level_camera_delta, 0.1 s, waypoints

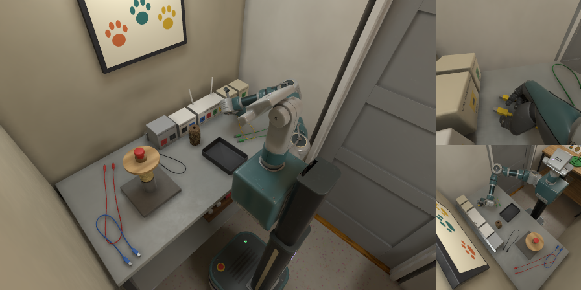R 139 935 1169, -14 81 57, 97 1 23, 13, tips 15 27 124, 15 66 125, 6 43 74, -10 40 66, -21 39 60. Base. Camera 961, 2 73 69, 100 -2 0

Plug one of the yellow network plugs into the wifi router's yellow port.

R499509503500499501501t500500500i499500500m500500499r500500500l500500500 B499500500
